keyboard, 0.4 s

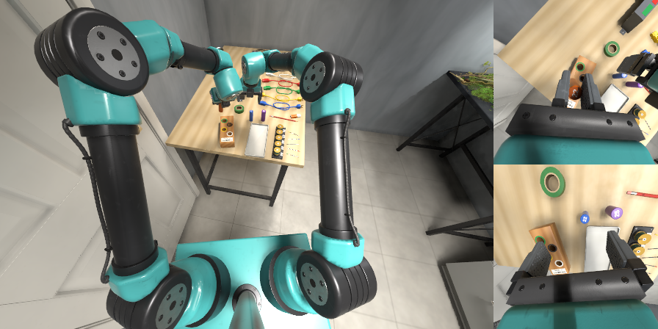R 11 536 754, -7 97 24, 100 7 0, 94. L -119 475 656, -30 73 61, 92 7 38, 21. Camera 1488, 0 84 55, 100 0 0

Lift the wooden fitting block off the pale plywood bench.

R> a78 f31 s11 k5 q3 l3 L> a16 r56 s34 i14 q8 j3 x21
